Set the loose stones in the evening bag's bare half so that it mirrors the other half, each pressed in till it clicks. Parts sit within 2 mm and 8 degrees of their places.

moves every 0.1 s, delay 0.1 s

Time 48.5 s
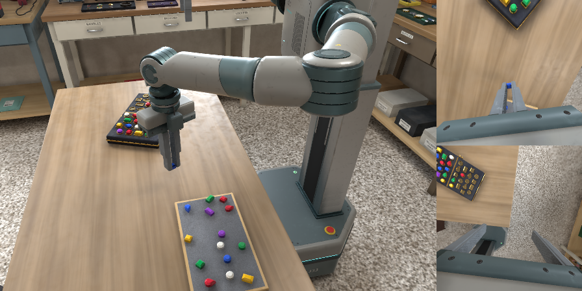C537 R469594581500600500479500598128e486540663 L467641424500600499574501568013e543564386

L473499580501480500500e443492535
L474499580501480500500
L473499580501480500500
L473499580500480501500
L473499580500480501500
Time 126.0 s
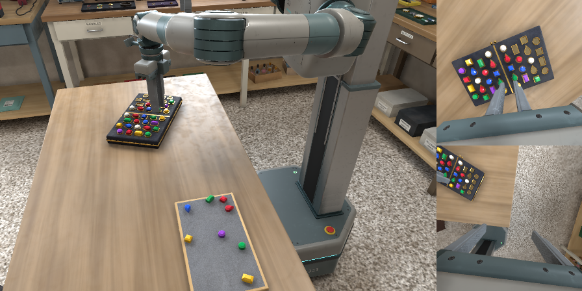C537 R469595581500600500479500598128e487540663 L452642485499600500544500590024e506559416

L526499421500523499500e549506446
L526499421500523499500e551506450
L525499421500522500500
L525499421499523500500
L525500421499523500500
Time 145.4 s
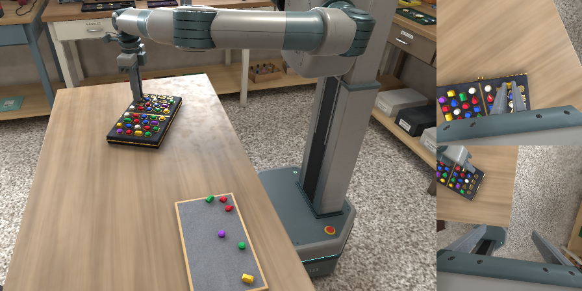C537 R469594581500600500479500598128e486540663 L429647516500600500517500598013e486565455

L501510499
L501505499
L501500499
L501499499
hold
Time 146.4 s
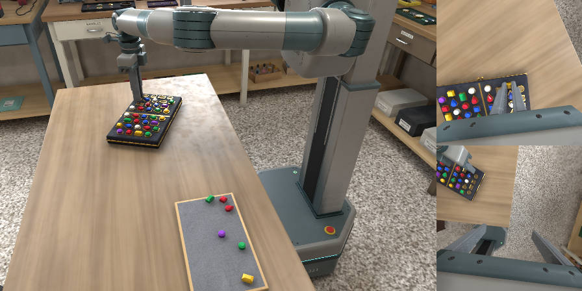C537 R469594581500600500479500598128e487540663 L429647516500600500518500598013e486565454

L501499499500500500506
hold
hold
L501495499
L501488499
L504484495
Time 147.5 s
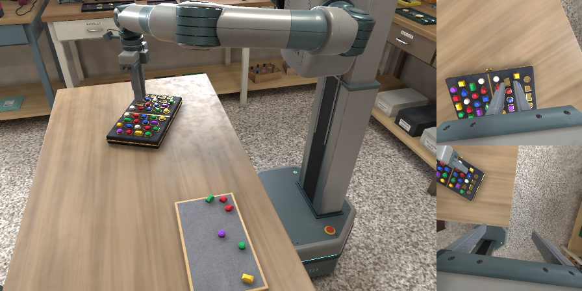C537 R469595581500600500479500598128e486540663 L435643504500600499518501598024e492560441

L542498425
L542498425
L543499425
L543499425
L543499425e553502441
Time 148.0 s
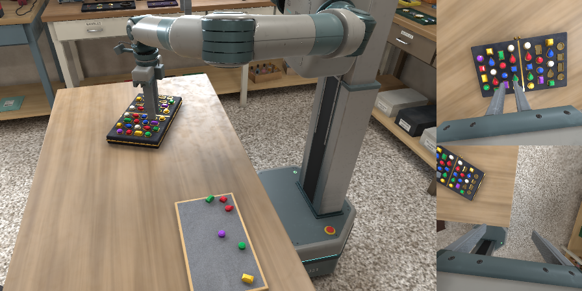C537 R469595581500600500479500598128e487540663 L452642474500600500518500598024e509559413

L542499425e557502444
L542500425e560503448
L542500425e562505452
L542500425e564507456
L542499425e566509460
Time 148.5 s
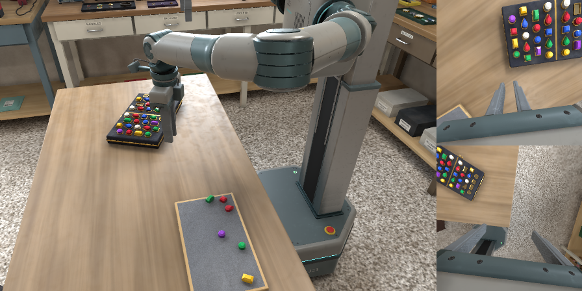C537 R469594581500600500479500598128e487540663 L468642444500600500518500598024e534560391

L542499426e566510465
L542499426e567512469
L542499426e566512474
L543500426e566513478
L542500426e565514482
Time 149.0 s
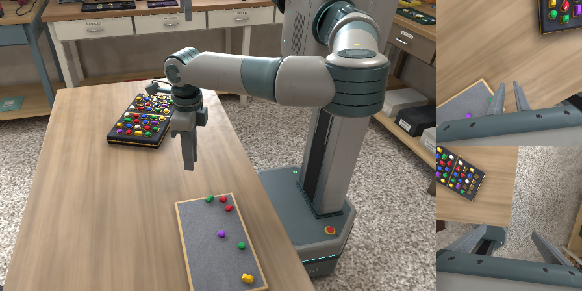C537 R469594581500600500479500598128e486540663 L484642414500600500518500598024e562564379

L542499426e560514487
L542499426e558516490
L542500426e555516493
L542501427e549515496
L542503427e544514498
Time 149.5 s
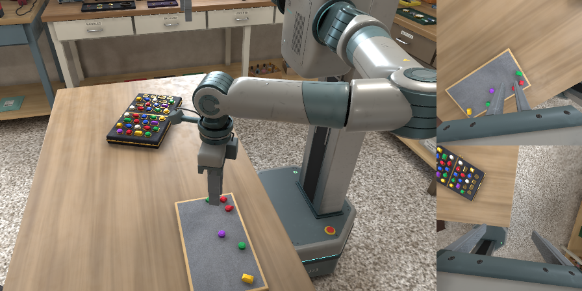C537 R469594581500600500479500598128e486540663 L501642385500600500518500598024e586571375

L537507436e535512500
L528513451
L518516469
L509516484
L504511494
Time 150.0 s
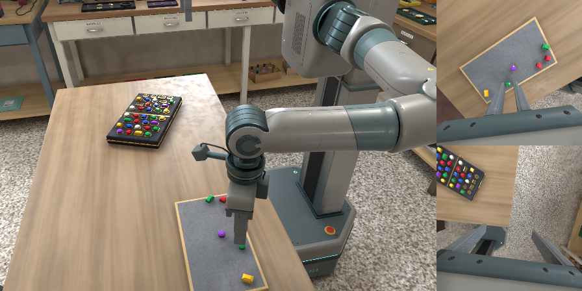C537 R469594581500600500479500598128e486540663 L511648366500600500518500598024e596575375

L502506499
hold
hold
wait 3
L500498502
L500498503
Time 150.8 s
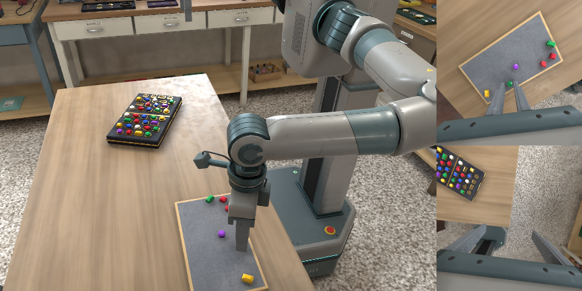C537 R469594581500600500479500598128e486540663 L512649365500600500518500598024e596575375

hold
hold
hold
L501499502
L501505502
L501510502
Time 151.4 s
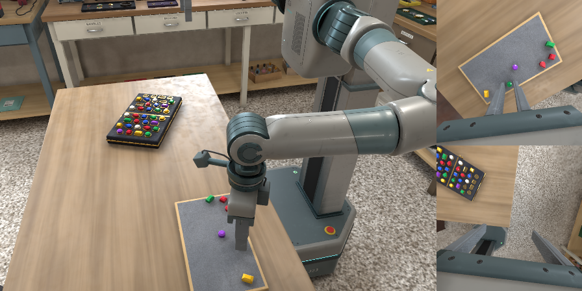C537 R469594581500600500479500598128e486540663 L512650366500600500518500598024e596575375

L501511501
L501507501
L501503501
L501500501500500501476
hold
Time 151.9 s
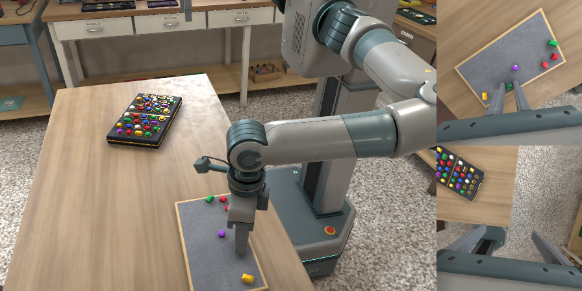C537 R469594581500600500479500598128e486540663 L512653366500600500518500598015e596575375

hold
hold
L500497501
L500490501
L500481503
L498475511
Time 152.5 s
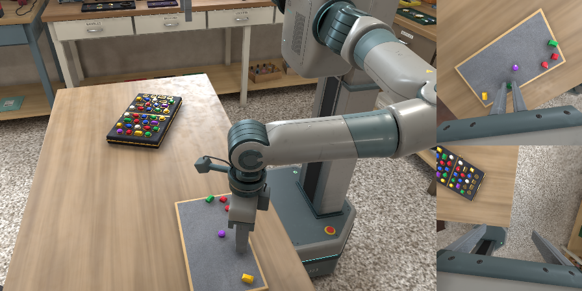C537 R469594581500600500479500598128e486540663 L512652366500600500518500598014e596575375

L494474522
L486477543
L478482562
L474487576e463485501
L472491582
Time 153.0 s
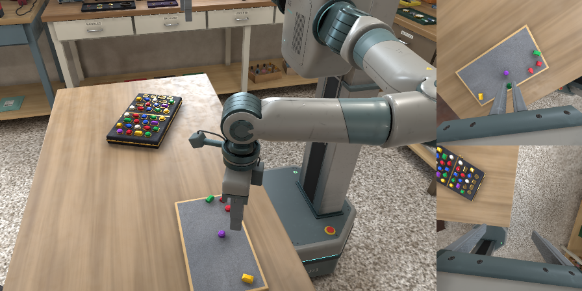C537 R469594581500600500479500598128e486540663 L507643379499600499518501598014e590573375

L472493583
L472495584
L472497585e438483510
L471498585e433483514
L471498585e431481518
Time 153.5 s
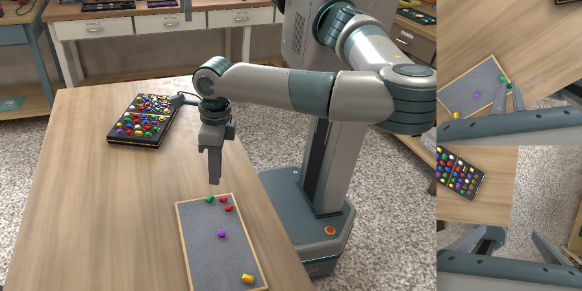C537 R469594581500600500479500598128e486540663 L495641412500600499517501598014e569566377

L471499584e427483524
L472499584e426484529
L472499584501500500500e425486534
L472499584e425488540
L472499584e426491545
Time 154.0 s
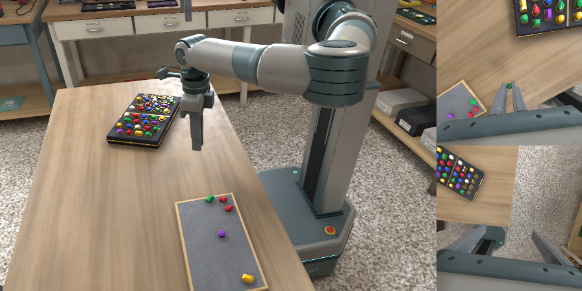C537 R469594581500600500479500598128e486540663 L483641445500600499517501598014e540559388

L472499584e428492551
L471499584e431492556
L471499584
L471499583
L472499583
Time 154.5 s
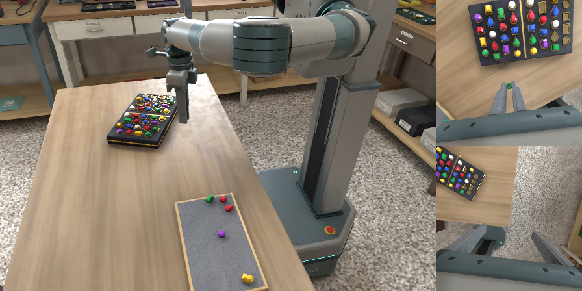C537 R469595581500600500479500598128e486540663 L471641478500600499517501598014e512556411

L472499583
L472500582e453502572
L473501579e459503572
L479502564e470503559
L485504546
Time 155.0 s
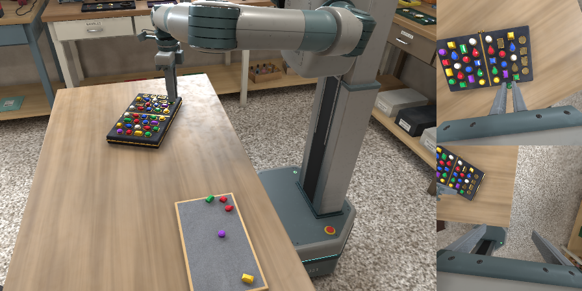C537 R469594581500600500479500598128e487540663 L459641511501600499517501598014e493556438

L492506525
L497507511
L500506503
hold
hold
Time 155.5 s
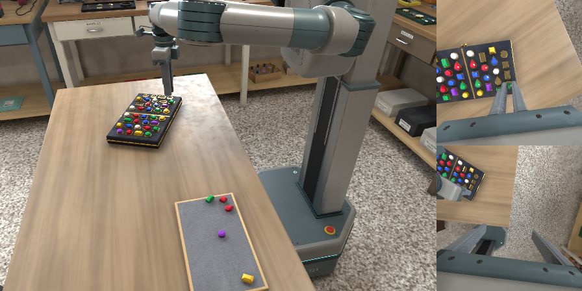C537 R469594581500600500479500598128e486540663 L456644520500600500517500598014e491558444

hold
hold
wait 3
L502500497
hold
hold
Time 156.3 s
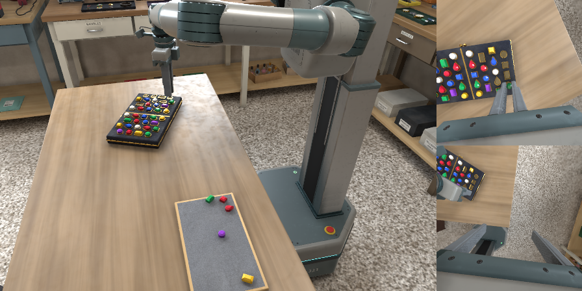C537 R469595581500600500479500598128e487540663 L456644520500600500517500598014e491558444

hold
hold
L501502499
L501504498
L501507498
L501507499
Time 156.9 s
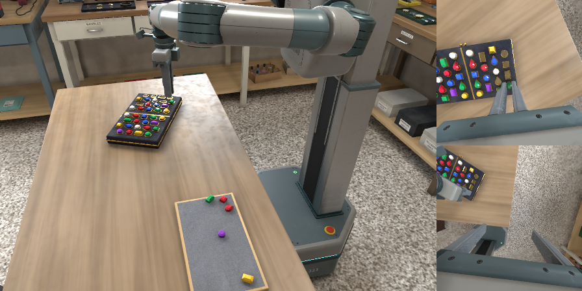C537 R469595581500600500479500598128e487540663 L456645519500600500517500598014e491559444

L501508499
L501509500
L501509499
L501511499
L501512499
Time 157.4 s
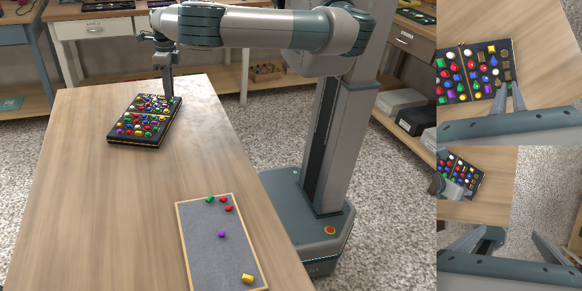C537 R469594581500600500479500598128e486540663 L456647519500600500517500598014e490560444

L501510499
L501505499
L501500499
L501499499
hold
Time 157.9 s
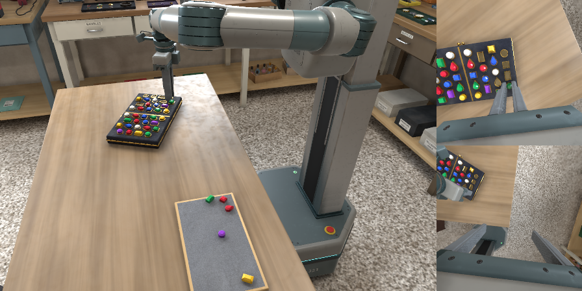C537 R469595581500600500479500598128e486540663 L456647519500600500517500598014e490560444

hold
hold
hold
hold
L501499499500500500510
L501499499500500500507
